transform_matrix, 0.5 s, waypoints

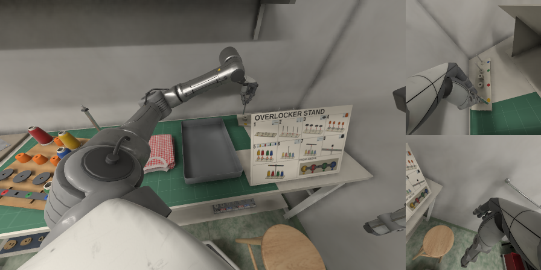R 349 -161 323, 0 0 -100, 54 -84 0, 104, tips 9 -10 133, 25 112 135, 7 113 135, -11 113 131. L 735 263 193, 4 -2 -100, -88 47 -5, 0, tips 17 -41 134, 18 -61 135, 7 -49 68, -11 -46 61. Base. Camera 119 52 554, 56 45 -70, 62 -78 0
right matrix: 0.842 0.540 0.003 0.349 0.540 -0.842 0.000 -0.161 0.003 0.002 -1.000 0.323; gripper: 0.104; thumb: 0.009 -0.010 0.133; index: 0.025 0.112 0.135; middle: 0.007 0.113 0.135; ring: -0.011 0.113 0.131
left matrix: -0.468 -0.882 0.044 0.735 -0.884 0.468 -0.020 0.263 -0.003 -0.048 -0.999 0.193; gripper: 0.000; thumb: 0.017 -0.041 0.134; index: 0.018 -0.061 0.135; middle: 0.007 -0.049 0.068; ring: -0.011 -0.046 0.061
base: 0.000 0.000 0.000

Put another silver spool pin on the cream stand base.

right matrix: 0.842 0.540 0.003 0.349 0.540 -0.842 0.000 -0.161 0.002 0.001 -1.000 0.323
left matrix: -0.469 -0.883 0.037 0.767 -0.883 0.468 -0.018 0.251 -0.002 -0.041 -0.999 0.198; thumb: 0.018 -0.048 0.132; index: 0.019 -0.054 0.133; ring: -0.011 -0.046 0.060
